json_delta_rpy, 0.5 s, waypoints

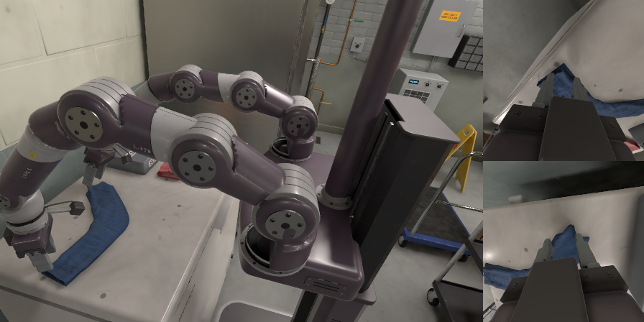R 676 -61 901, 33 23 -91, 12 -97 -20, 47. L 572 237 902, 5 -5 -100, 56 -82 7, 37. Base. Camera 85 551 1484, 14 -83 -54, -97 -23 10

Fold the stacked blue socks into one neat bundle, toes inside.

{"right": {"position": {"x": 0.0, "y": -20.0, "z": -4.8}, "rotation": {"roll": -5.5, "pitch": -2.3, "yaw": 24.4}, "grip": 0.56}, "left": {"position": {"x": -17.9, "y": 8.4, "z": -4.9}, "rotation": {"roll": -0.1, "pitch": -1.9, "yaw": -34.8}, "grip": 0.47}, "base": {"forward": -0.1, "left": -0.2, "turn_left": 0.0}}
